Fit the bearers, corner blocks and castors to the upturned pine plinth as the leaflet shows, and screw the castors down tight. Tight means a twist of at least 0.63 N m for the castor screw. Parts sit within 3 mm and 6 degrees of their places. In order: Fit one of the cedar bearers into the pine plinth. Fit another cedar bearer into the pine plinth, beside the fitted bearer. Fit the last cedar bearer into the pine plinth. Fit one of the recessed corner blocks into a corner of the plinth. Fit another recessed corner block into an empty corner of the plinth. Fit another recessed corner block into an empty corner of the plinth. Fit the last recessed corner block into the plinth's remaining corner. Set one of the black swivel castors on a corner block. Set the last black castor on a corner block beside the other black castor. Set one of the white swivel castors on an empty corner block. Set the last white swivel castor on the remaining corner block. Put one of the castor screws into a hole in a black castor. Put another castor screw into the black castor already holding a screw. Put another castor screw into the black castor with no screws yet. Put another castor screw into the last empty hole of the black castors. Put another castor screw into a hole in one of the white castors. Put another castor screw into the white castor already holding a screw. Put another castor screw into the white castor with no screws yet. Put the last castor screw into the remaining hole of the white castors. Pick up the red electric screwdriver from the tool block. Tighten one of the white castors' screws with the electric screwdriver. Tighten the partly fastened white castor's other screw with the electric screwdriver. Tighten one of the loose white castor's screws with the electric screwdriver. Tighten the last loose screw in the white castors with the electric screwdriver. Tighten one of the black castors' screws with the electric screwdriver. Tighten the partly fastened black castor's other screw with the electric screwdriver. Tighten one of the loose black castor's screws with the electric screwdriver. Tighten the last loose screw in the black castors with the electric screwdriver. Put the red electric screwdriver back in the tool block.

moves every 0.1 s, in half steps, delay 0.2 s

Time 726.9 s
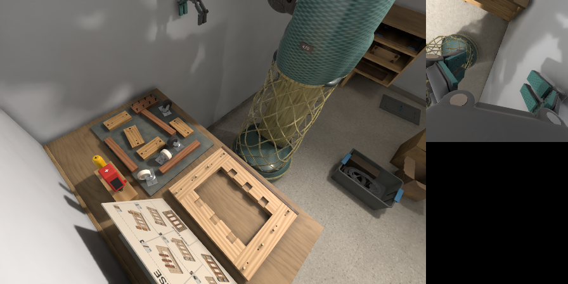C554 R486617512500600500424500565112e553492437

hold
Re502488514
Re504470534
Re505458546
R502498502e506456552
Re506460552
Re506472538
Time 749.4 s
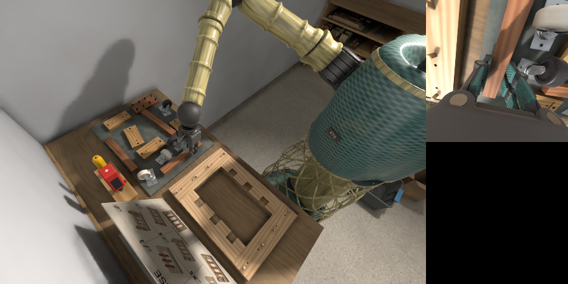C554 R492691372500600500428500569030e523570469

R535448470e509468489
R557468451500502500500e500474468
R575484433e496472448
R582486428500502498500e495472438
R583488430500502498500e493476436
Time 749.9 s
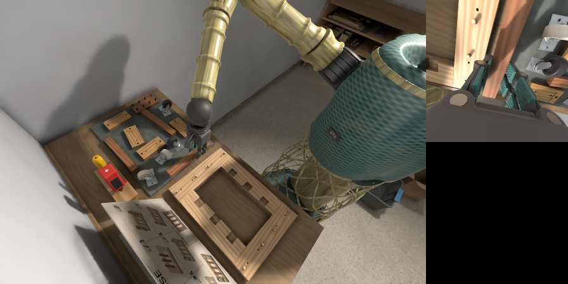C554 R503681362499600500429500570030e524562463

R577490435e493482440
R566494442498502500500e495484442
R556496447e498486446
R549498456e499490452
R541502467500500498500e498496462
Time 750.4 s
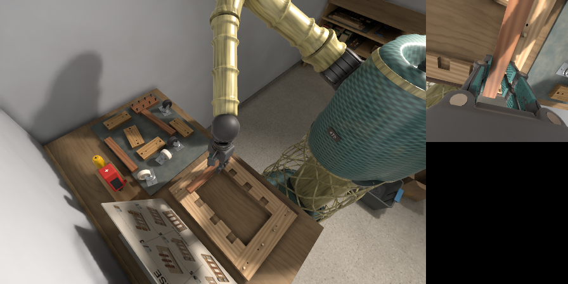C554 R522678345499600500430500571030e523556447

R528506477500502498500e497500472
R516512484
R509516491
R504518498
R500516500
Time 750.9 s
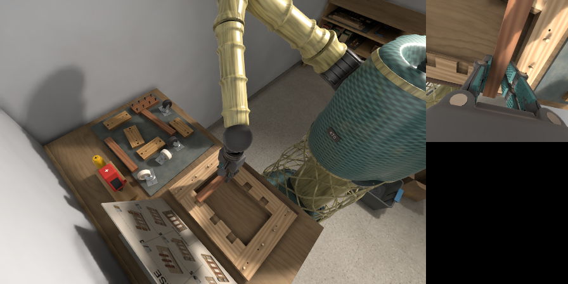C554 R529681339500600500431500572030e522556439

R500514500
R500510500
R500508500
R500508500
R500508500
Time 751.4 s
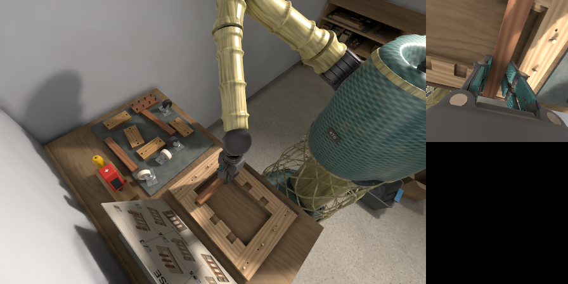C554 R529684339500600500430500572030e522557437

hold
R500502500
hold
hold
hold
hold
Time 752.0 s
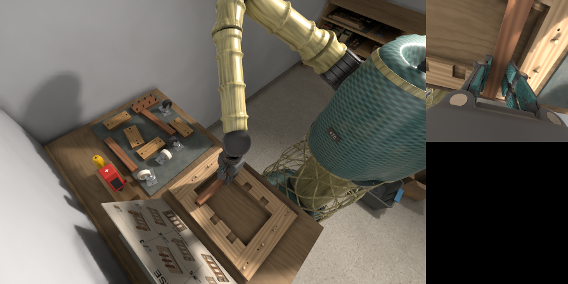C554 R529686339500600500431500572030e521558437

hold
R502500500
R500504500e496508500
R500508498e494510501
R498512498
R498512500
R500510500
R500508498
R500510498
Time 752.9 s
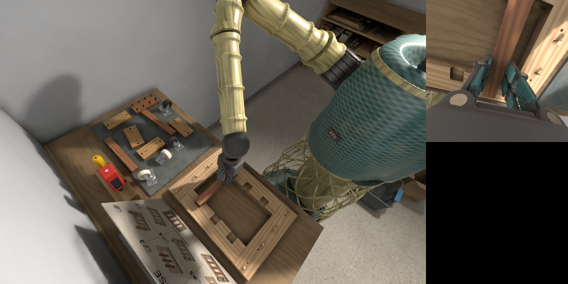C554 R529689339500600500430500572030e520560436

R500510500
R502510500
R502510500
R500510500
R500510500
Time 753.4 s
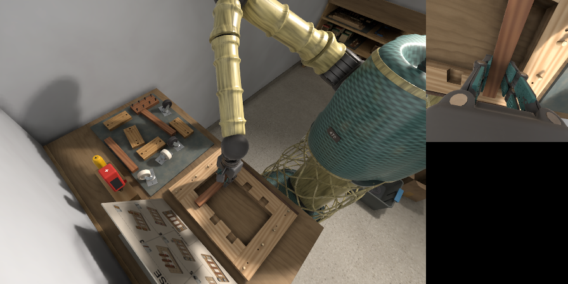C554 R529691339500600500431500572030e520561435

R500510500
R502508500
hold
hold
R500502500500500500516
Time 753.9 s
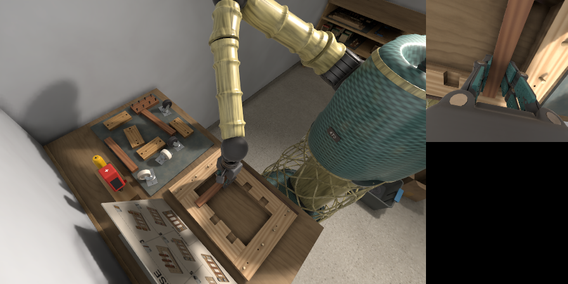C554 R529693339500600500430500572030e519562434

hold
hold
hold
R502498500
R502486500e501498510
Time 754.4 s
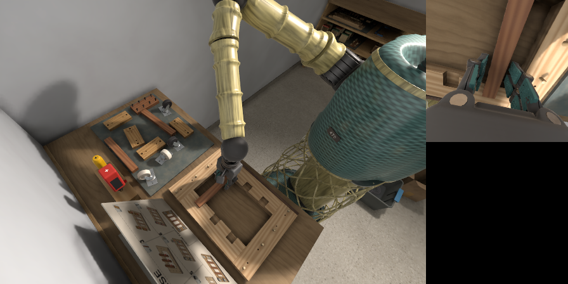C554 R529694339500600500430500572046e519562434

R498472500e506492513
R486454502500506500500e511480523
R468446506500514500500e514478531
R439454511500526500500e510486535
R411472516500536500500e504498532
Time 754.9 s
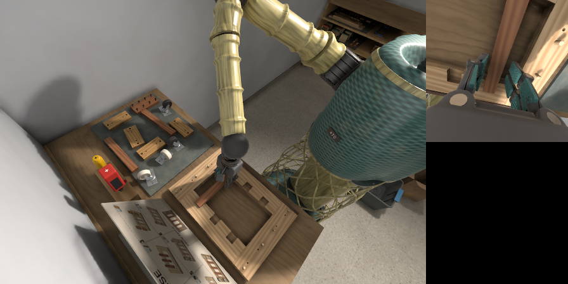C554 R527687340500600500433500574046e521559439

R388482521500546500500e501506528
R378484524500552500500e499510526
R374482525500554500500e498508516
R372480525500554502500e497508508
R374482525500552502500e496510502
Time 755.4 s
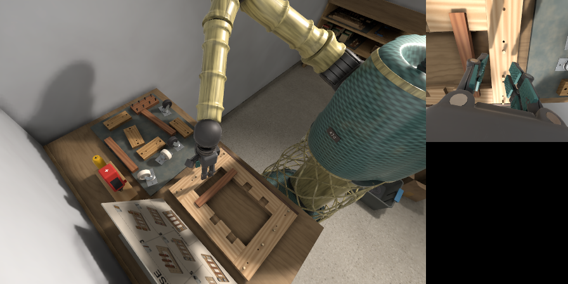C554 R500679345501600500466500594046e521560446

R374482525500552502500e493512495
R372480525500554502500e492512487
R372480523500554502500e490518481
R372480523500554502500e487522473
R374482521500552502500e486524465
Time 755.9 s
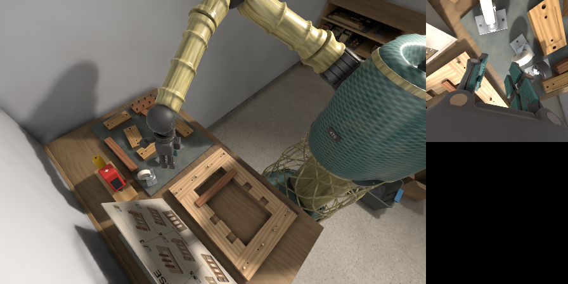C554 R465674352501600500516500599046e519564444

R377482520500550502500e485526459
R385488519500548502500e485532455
R401498517500542504500e485536459
R423514513500532504500e486538463
R453528509500520502500e487534473
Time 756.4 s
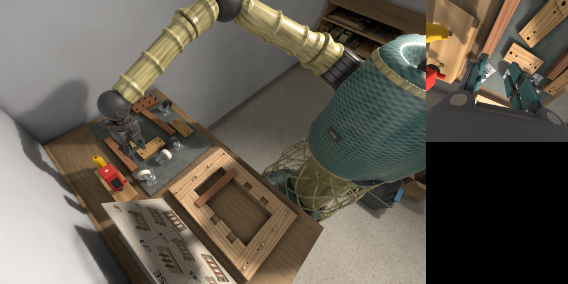C554 R433670358501600500559500581046e515573434

R476534503500510502500e490528483
R492530499
R498520498500502502500
R502514500
R502510500
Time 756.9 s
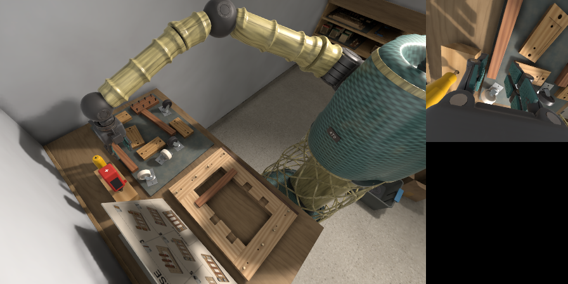C554 R423677359500600500569500572046e513580430

R502506498
hold
hold
R500498500
hold
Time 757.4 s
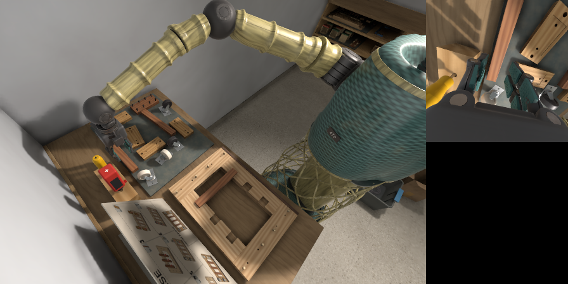C554 R424679359500600500570500572046e512580429

hold
hold
hold
hold
R502498500
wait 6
R502508500
R500520500
R500538500
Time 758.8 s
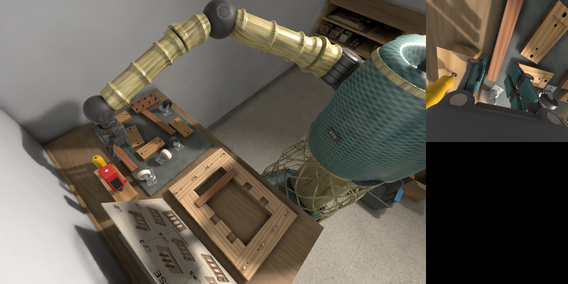C554 R424679359500600500570500572046e512580430

R500550498
R502554498e491532493
R502550500e492532497
R500536500e496522498
R502524500e496516498
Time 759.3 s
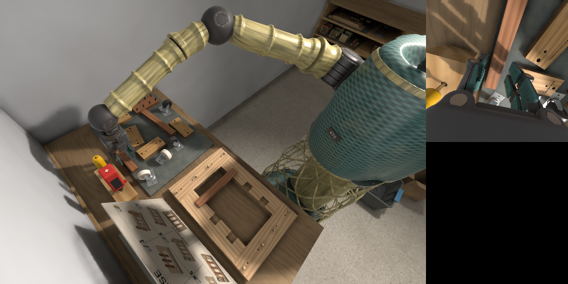C554 R424691359500600500570500572046e511587428

hold
hold
hold
R500500500500500502460
R500500500500500502460
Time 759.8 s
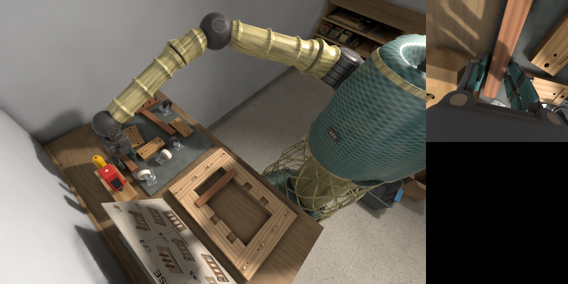C554 R424695359500600500570500572046e510589428

R500500500500500500460
R502498498500500500470
R502498498
hold
hold
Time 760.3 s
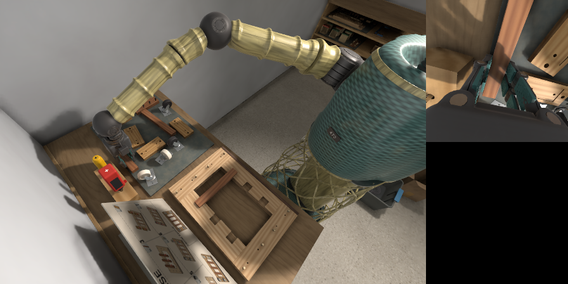C554 R424695359500600500570500572030e510589428

hold
R500486500
R500470500
R502440500
R506416497502498500500
R521402494502492500500e516442518
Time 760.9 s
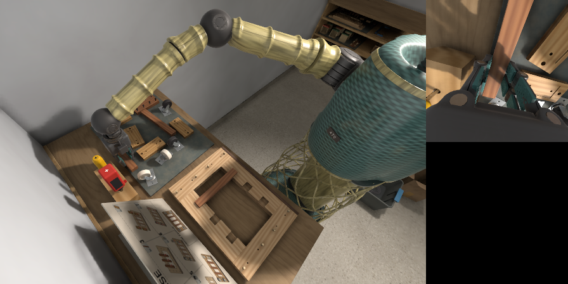C554 R424689359499600500570501572030e511585429

R543406487500486498500e520440530
R570432480500476498500e520442536
R594462473502466498500
R613492465502458500500
R622506462500454498500e517464528
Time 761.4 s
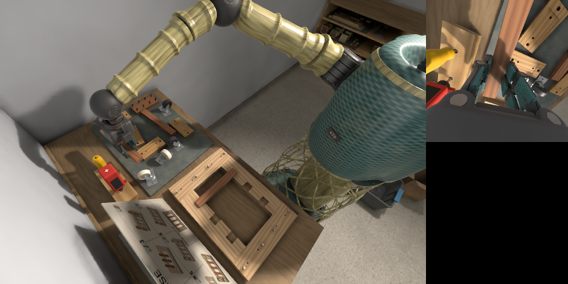C554 R438670355499600500556500583030e516569436

R627512463500454498500e513474527
R625514466500454498500e512476519
R627514463500454498500e511478509
R628514461502454498500e508482501
R628512461502454498500e507484495
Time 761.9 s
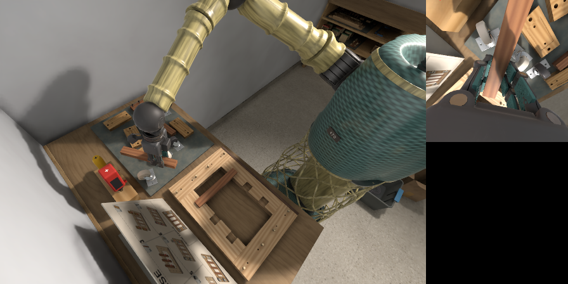C554 R470672346499600500517500599030e521560441

R628514459500452498500e507484487
R626514459500454498500e504488481
R628512461500454498500e503488475
R628514461500454498500e502490468
R626512461500454498500e502492462
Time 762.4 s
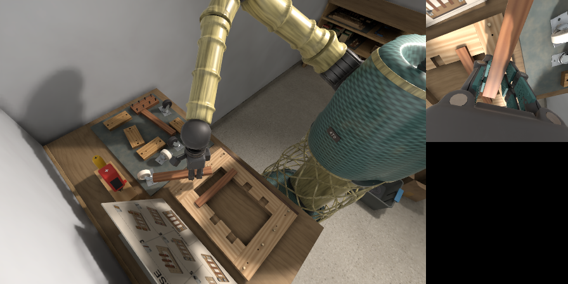C554 R504675336499600500474500597030e522555437

R623512464500456498500e503492455
R615514467500458500500e503496453
R597514471500464500500e501500454
R578516477500472498500e499502458
R554518482500480498500e498506466
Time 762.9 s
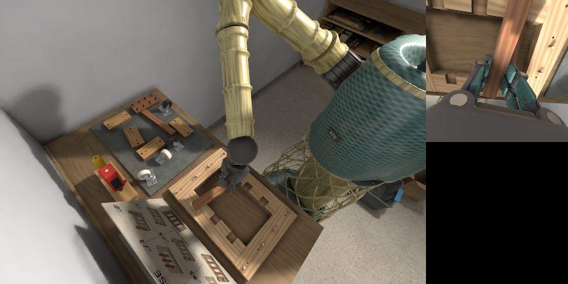C554 R535679327499600500439499579030e523553425

R535520490500486498500e497510474
R518520496e494512487
R506518499e495510491
R500518500e495510493
R500514498e497508494
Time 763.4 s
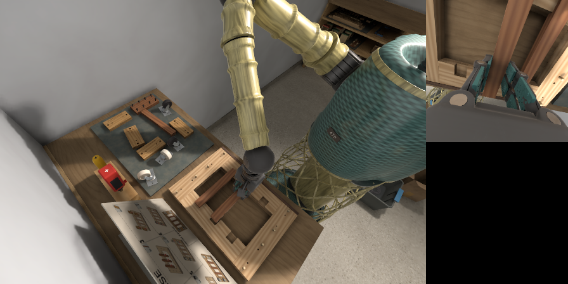C554 R544684324500600500431500572030e523555419

R500510498e499504494
R500508500e500504496
R500506500e498504496
R500506500e498504496
R500504500e500502498
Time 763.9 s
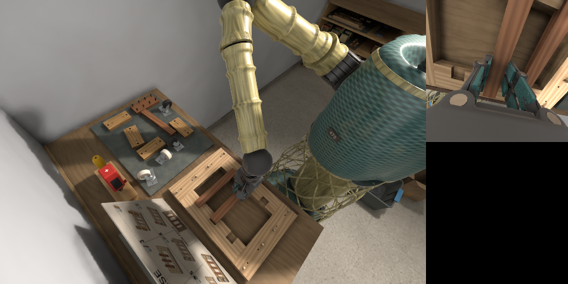C554 R544687324500600500431500572030e522557417

Re500502500
hold
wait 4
R500502498
R500506498498500502500
R500508500
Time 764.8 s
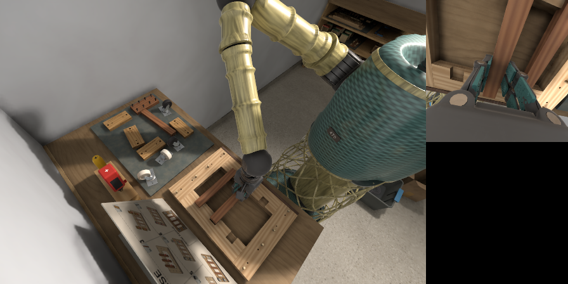C554 R544688324500600500431500572030e522557417

R500508500
R500508500
R500510500
R500510500
R500510500
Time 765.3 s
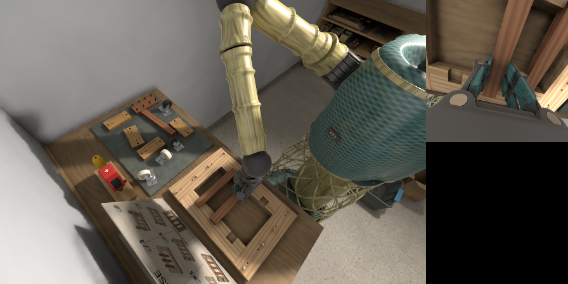C554 R543690324499600499431500572030e521558416

R500508500
R500508500
R500508498e496510498
R500508498
R500506500
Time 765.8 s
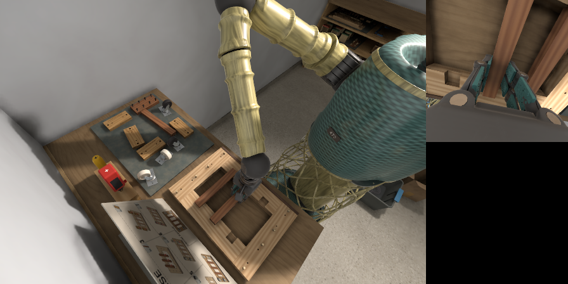C554 R543693324499600499431500572030e521559415

R500500500
hold
hold
hold
hold
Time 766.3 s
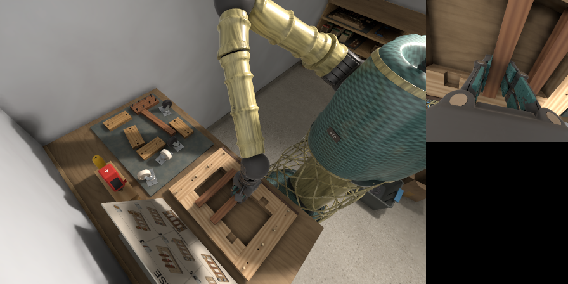C554 R543693324500600499431500572030e521560415

hold
R500500502500500500516
hold
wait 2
R500496498
R500484498
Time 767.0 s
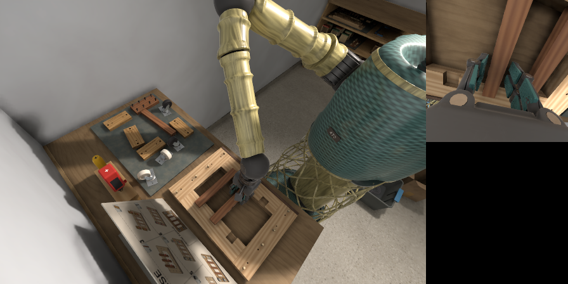C554 R543693324500600499431500572046e521560415

R500470502
R495458509498496500500
R484454516500492500500e505482546
R469462530500486500500e500494556
R456478541500478500500e498504567
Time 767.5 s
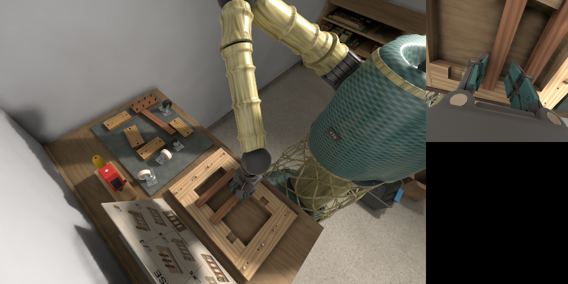C554 R542685326499600499429500570046e522555421

R444488553500472500500e495512577
R435490564502470500500e496516585
R422488575502464500500e499520599
R411488585502458502500e504524606
R406488589500456502500e510526608
